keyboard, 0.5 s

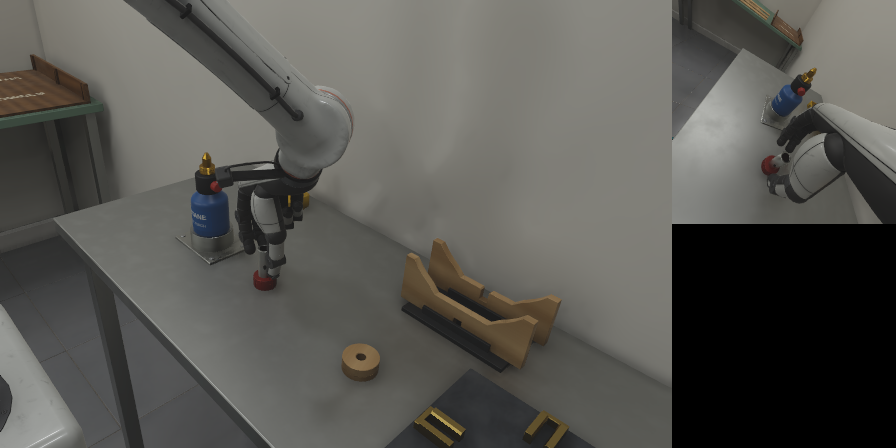R -91 465 703, 0 100 -1, -45 1 89, 55, tips 22 28 177, 34 105 178, 9 103 178, -14 57 93, -31 55 84. Base. Camera 525, 3 50 87, 100 -5 0

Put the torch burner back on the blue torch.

> a1 f34 x15 thumb 0 6 0 index 0 -6 0 middle 0 -8 0
